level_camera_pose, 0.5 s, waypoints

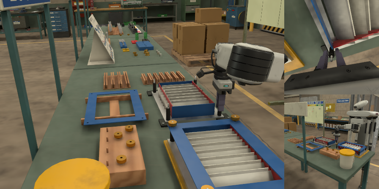R 298 437 982, -1 100 0, 2 0 100, 24. Base. Camera 488, -1 36 93, 100 3 0
R574609495499600500502500600024 B500500500

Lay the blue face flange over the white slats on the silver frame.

R572600496499600500506500600024
